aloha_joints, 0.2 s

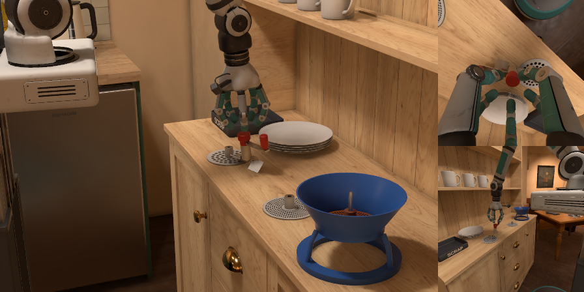R joints -16 33 120 3 21 -69, 511 135 127, 9 5 -99, 15 99 6, 50, tips 0 -33 146, 31 -10 146, 19 26 147, -19 27 146, -32 -10 146. Torso joints 860. Base. Camera 162 -1490 666, 16 93 -34, 98 -18 -3
[-0.278, 0.578, 2.095, 0.059, 0.364, -1.197, 0.32, 0.000, -0.033, 0.146, 0.031, -0.010, 0.146, 0.019, 0.026, 0.147, -0.019, 0.027, 0.146, -0.032, -0.010, 0.146, 0.860, 0.000, 0.000, 0.000]

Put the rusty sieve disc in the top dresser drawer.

[-0.215, 0.508, 2.111, 0.054, 0.431, -1.254, 0.32, 0.000, -0.033, 0.146, 0.032, -0.010, 0.147, 0.020, 0.026, 0.147, -0.020, 0.027, 0.146, -0.032, -0.010, 0.146, 0.860, 0.000, 0.000, 0.000]
